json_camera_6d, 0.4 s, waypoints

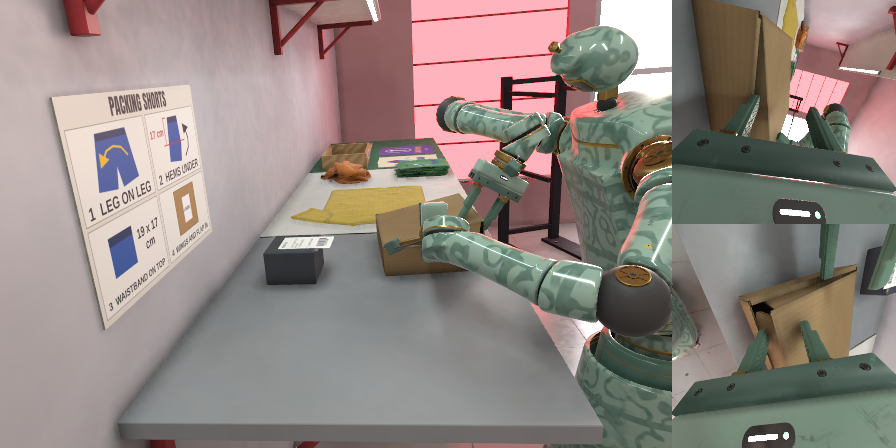R 303 -12 1105, -45 86 25, -89 -43 -13, 45. L 189 4 1061, 2 -11 99, -6 -99 -11, 66. Base. Camera 435, -7 -95 -29
{"right": {"position": [0.303, -0.012, 1.105], "rotation": [0.005, 0.286, -0.958, -0.893, -0.429, -0.133], "gripper": 0.045}, "left": {"position": [0.189, 0.004, 1.061], "rotation": [-0.998, 0.057, 0.022, -0.059, -0.992, -0.107], "gripper": 0.066}, "base": [0.000, 0.000, 0.000]}

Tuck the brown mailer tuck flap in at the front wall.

{"right": {"position": [0.306, -0.006, 1.107], "rotation": [0.004, 0.282, -0.959, -0.942, -0.321, -0.098], "gripper": 0.053}, "left": {"position": [0.189, 0.009, 1.063], "rotation": [-0.998, 0.064, 0.025, -0.066, -0.993, -0.096], "gripper": 0.068}, "base": [0.000, 0.000, 0.000]}
